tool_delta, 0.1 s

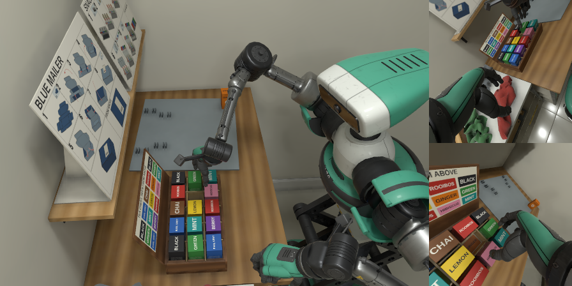R -48 868 800, -2 100 -1, -32 0 95, 64, tips 15 8 125, 24 86 125, 6 86 125, -10 40 66, -21 39 59. L 136 782 410, 0 100 0, 85 0 -53, 60, tips 15 -9 125, 24 -84 126, 6 -84 125, -10 -40 66, -21 -39 59. Base. Camera 1026, -1 68 74, 100 1 0

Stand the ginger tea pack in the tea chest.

R474554502499499498502t500499500i500501500m500501500r500500500l500501500 L500500500500500500501t500500500i500500500m500501500r500500499l500500500 B500500500
